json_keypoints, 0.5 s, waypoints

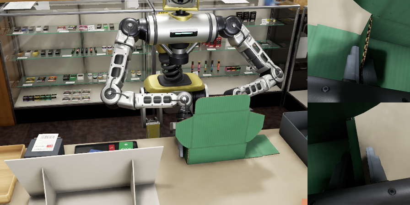R 436 -54 23, 54 -8 -84, 4 -99 12, 25. L 433 172 23, 62 2 -79, 3 -100 0, 2. Base. Camera 1477 -344 818, -87 14 -47, 15 99 0
{"right": {"points": [370.9, -45.1, 122.8, 435.2, -32.1, 19.8, 437.1, -76.8, 25.2]}, "left": {"points": [358.3, 169.4, 117.3, 432.9, 160.5, 23.1, 432.2, 182.8, 23.1]}, "base": [0.0, 0.0, 0.000]}

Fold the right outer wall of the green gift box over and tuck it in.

{"right": {"points": [369.5, -56.8, 129.6, 433.8, -31.9, 28.7, 437.6, -78.1, 30.4]}, "left": {"points": [357.4, 170.6, 111.1, 433.4, 163.7, 17.9, 432.6, 183.6, 17.9]}, "base": [-0.1, 0.0, 0.000]}
